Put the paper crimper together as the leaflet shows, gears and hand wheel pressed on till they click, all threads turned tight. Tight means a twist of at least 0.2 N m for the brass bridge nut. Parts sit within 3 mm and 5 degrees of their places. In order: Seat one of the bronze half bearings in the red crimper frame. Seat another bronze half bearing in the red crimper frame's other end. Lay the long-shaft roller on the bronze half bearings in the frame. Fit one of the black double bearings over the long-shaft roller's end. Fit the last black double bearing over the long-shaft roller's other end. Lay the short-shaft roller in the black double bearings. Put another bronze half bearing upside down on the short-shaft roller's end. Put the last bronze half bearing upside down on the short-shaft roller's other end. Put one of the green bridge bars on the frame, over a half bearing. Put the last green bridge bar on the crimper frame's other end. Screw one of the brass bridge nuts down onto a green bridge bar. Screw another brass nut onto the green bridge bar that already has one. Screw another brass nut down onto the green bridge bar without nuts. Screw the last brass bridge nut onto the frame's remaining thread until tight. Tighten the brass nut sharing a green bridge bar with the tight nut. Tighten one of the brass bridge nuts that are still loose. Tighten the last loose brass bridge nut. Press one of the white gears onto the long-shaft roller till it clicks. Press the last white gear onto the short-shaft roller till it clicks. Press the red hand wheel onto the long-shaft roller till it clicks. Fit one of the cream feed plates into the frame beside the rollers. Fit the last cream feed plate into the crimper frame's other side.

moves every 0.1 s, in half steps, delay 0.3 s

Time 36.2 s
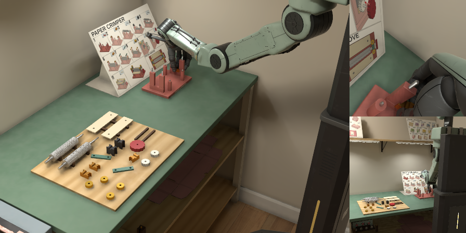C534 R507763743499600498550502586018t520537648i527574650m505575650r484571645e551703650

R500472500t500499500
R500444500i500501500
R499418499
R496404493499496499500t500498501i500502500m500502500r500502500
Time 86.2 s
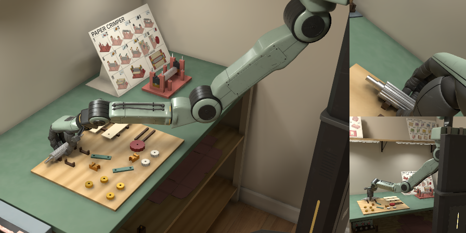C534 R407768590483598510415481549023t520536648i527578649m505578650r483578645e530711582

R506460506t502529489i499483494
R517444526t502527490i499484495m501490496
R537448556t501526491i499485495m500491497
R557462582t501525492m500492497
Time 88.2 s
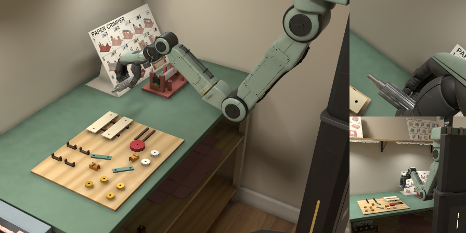C534 R460740668482598509415480548023t521535648i527578650m505577650r484576645e562730612

R565472596
R566478597
R566486597
R563504594
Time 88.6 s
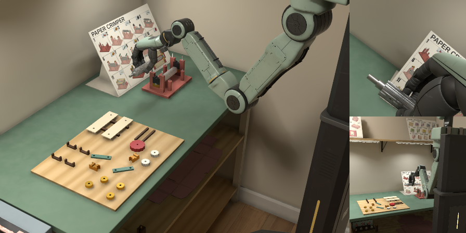C534 R476733692482598509415480548023t520535648i526578650m505577650r484576645e566727624

R561528589
R552552574
R540564556
R525562534
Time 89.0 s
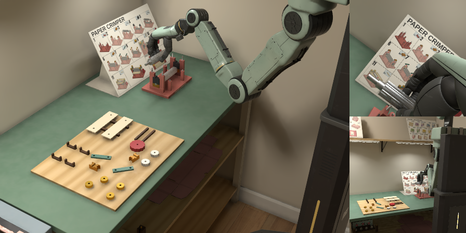C534 R489734711483598509414481548023t520535648i526578649m505577650r484576645e569725633

R512550516
R504532504
R500512500
hold
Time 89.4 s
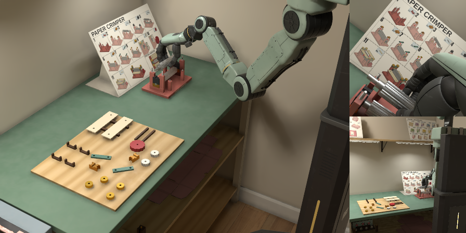C534 R496748722483598508415481548023t520535648i526578649m505577650r484576645e575725636

hold
R501498499
hold
Rt497523492
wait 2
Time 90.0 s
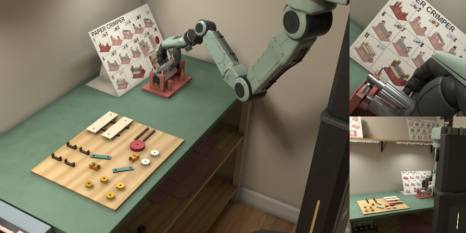C534 R497750722483598509415481548023t520535648i526578649m505577650r484576645e575725635

R500508500501496499500
R499518499503492497500
R499520499
R500516500
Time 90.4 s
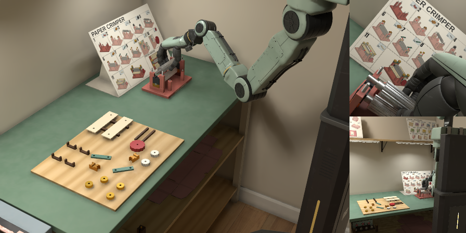C534 R497751722483598509414481547023t519535648i526578649m505577650r484577645e575725636

R500508500500498500500
hold
R501500499
hold
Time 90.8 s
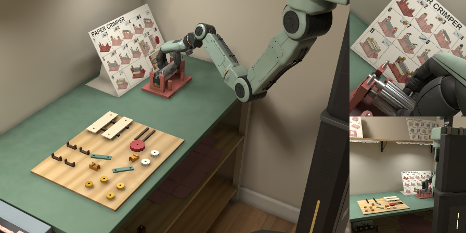C534 R496755723484598509412481545023t519535648i526578649m505577650r484577645e575725635

hold
hold
hold
hold
hold
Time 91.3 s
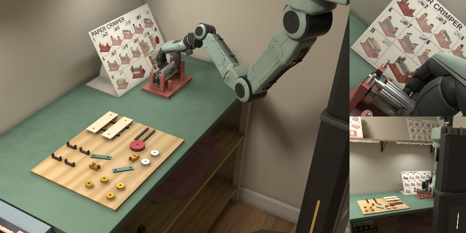C534 R496755722484598509412481545023t519536648i526578649m505577650r484577645e575725635

hold
hold
hold
hold
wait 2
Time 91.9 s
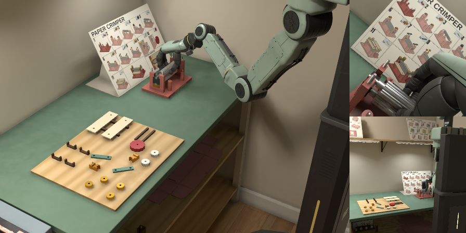C534 R497755722484598509412481544023t519535648i526578649m505577650r484577645e575726635

hold
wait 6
Rt497518494i501489497m501493497r500498499
R500500500499500501500t499507498i500496499m500497499r500499500
Rt500499500i499500500m500501500r500501500
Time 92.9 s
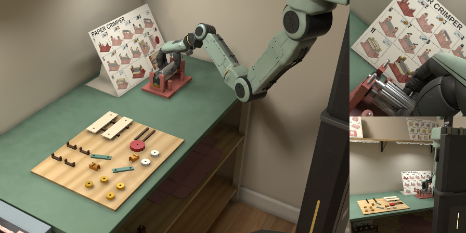C534 R497755722484598509412481544023t519535648i526578649m505577650r484577645e575726635

Ri499501500
Ri500501500m500501500r500501500
Rt499500500i500501500m500501500r500501500
Rt500498500i500503500m500503500r500503500
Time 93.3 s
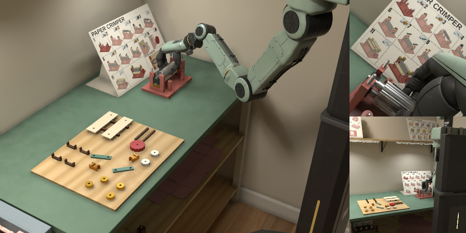C534 R496755722483598509413481545027t520533648i526579650m505579650r484577645e575725635

Rt500494500i500506500m500506500r500507500
Rt500494500i501505500
Rt500496500i501503500
R499500501i501500500
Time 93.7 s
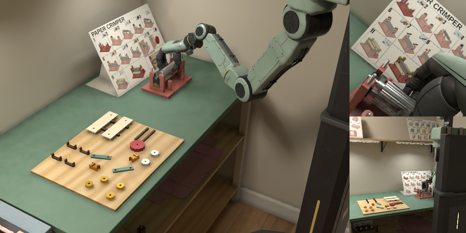C534 R496755722483598509413481545032t520531648i526582650m505582650r484581645e576725636

hold
hold
hold
R499482499
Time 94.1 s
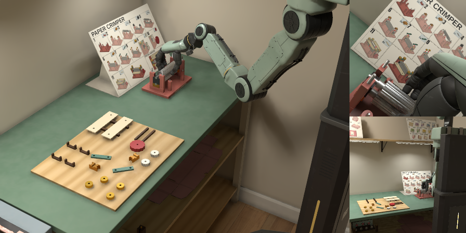C534 R496755723483598509413481545039t519527648i527585650m505585650r484585645e575725636

R499462499
R500448500
R501448499501500499500
R500456500
R500470500
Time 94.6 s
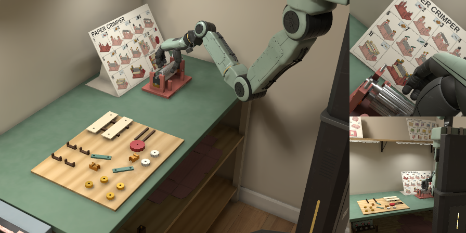C534 R496751723483598509413481545039t519527648i527585650m505585650r484585645e575725636

R500484500
hold
hold
hold
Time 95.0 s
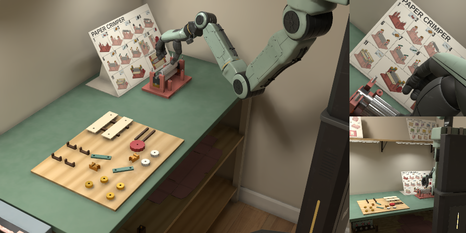C534 R496741722484598510413481544039t519527648i527585650m505585650r484585645e574723639

Rt500499501i500502501m500499499
Rt500491502i499512502m501489493r500494497
Rt500477502i496526502m501477475r501474482
Rt501470500i494533499m502470454r502466462
Rt501470498i494527496m502479454r503471445
Rt500480497i496515496r502490457
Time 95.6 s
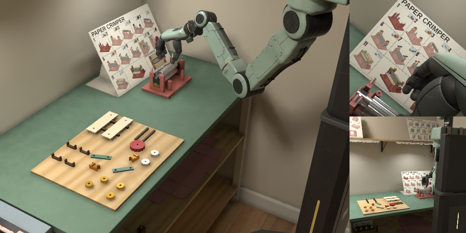C534 R496741722484598510412481544041t519525649i527588651m505582648r484584645e573723639

Rr501497477
Rm501500493r500499492
Rr500500495
R495500486499504501500t500503501i500496501
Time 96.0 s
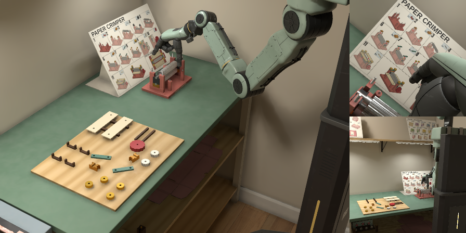C534 R496741722484598510412481544077t520491649i520621650m507552597r486548590e573723639

R487500460496512501500t500506501i500492501
R480504430491520503500t500509501i500490500
R473504409489526503500t500511500i500494499
R469508396487530504500t500511500
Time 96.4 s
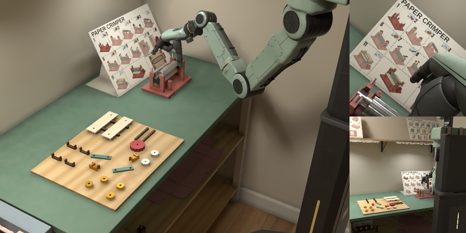C534 R496741721483598509413481546080t519488648i520621650m508552590r487548581e574724638

R468510392487532504500t500511500i500496499
R468514392486532505500t500510500i500493500
R467514390487532507500t500511500i500490500
R468514389489532508500t500511500i500489500
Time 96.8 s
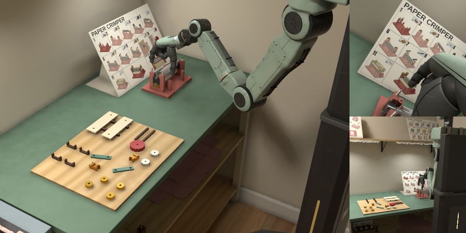C534 R490742699482598504426483565060t520502649i520610650m508552590r487549580e574732620

R468514389489532508500t500510500i500489500
R468514389487532510500t500509500i500489500
R469514391488530511500t500509500i500489500
R469516391490530510500t500509500i500489500
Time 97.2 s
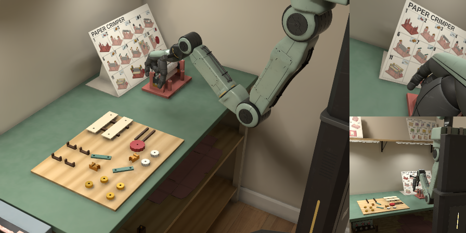C534 R483745678477597501443486581043t520513649i520600650m508552590r487549580e576735609

R468514389491530511500t500510500i500495500
R469516388491530511500t500508500i500495500
R468516389491532511500t500503500i500496500
R468514389493532513500i500498500
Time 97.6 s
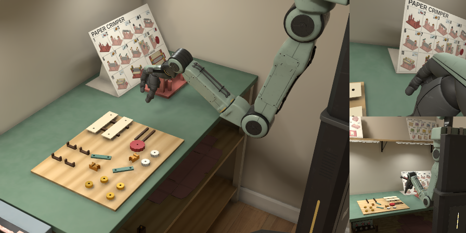C534 R475748650469595500469489594023t519526649i520585650m508552590r487549580e579738596

R468514389493530513500t500506498i501492498m500500498r500500498
R467516388493530513500t500501500i500499500m499500500r500500499
R467516388494530514500t500504499i500496499m500500499
R468516386496530513500t501506499i501494499m500500497r500500498
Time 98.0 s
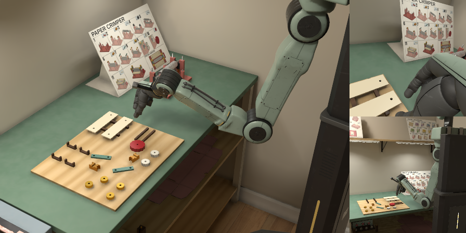C534 R469751629461592504491491599017t520531649i520581650m508552590r487549580e576738590

R468516386496530513500t500499500i500501500m500501500r500500501
R467514388497530514500m500500501
R467514388498530513500
R468514392500528511500
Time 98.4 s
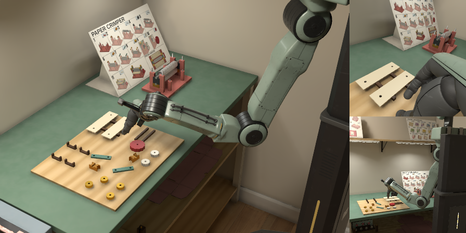C534 R461754601452587513518495598007t520537648i521574649m508552587r487549578e565734579

R472514402500524511500
R476512418498520510500
R483506439498516507500
R489504463499510504500
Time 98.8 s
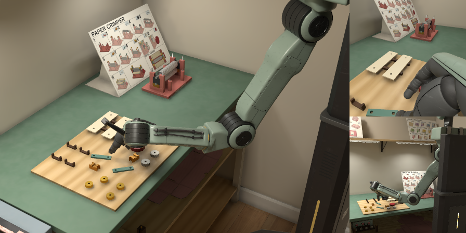C534 R454757577447581525540498591014t519533648i521579650m508552589r487549580e552725565

R496502484
hold
R500498500499500499500
hold
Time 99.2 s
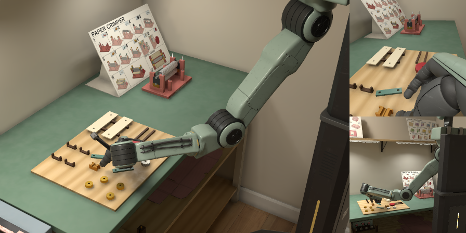C534 R451759565446578532550500587014t519533648i521579650m508552589r487549580e545718559

R499500501
R493506507
R477516514
R464526521
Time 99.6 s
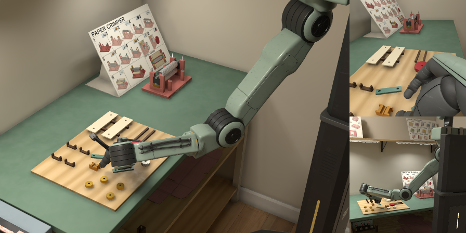C534 R451759565447579531550500587014t519533648i521579650m508552589r487549580e545718559

R459536523
R466538519t500503500i500499500
R483534511t500504500i500497500
R496526504t500504500
